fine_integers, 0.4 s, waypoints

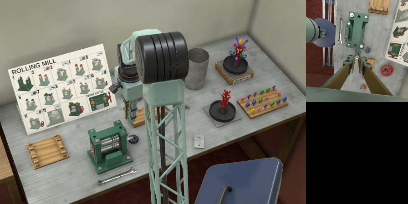R -127 -607 191, -1 -2 -100, -4 -100 2, 12. Base. Camera 411 469 1611, -34 -58 -74, -88 47 4
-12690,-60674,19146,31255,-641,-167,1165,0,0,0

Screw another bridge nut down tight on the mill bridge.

-8789,-57540,21058,30334,8122,-70,0,11,-5,1
